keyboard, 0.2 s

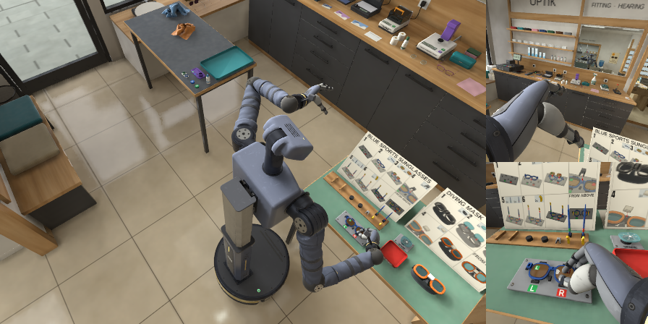R 630 1492 563, -32 77 56, 87 0 50, 0, tips 16 34 124, 17 52 122, 7 44 64, -9 41 57, -21 41 52. L 395 970 986, 82 57 1, -24 36 -90, 96, tips 15 12 123, 21 -106 124, 4 -106 125, -13 -107 122, -28 -104 102. Base. Camera 2372, 1 83 55, 100 -1 0

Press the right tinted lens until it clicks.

R> r14 w2 e2 thumb 0 1 0 middle 0 1 -1 ring -1 2 -1 little 0 1 -1
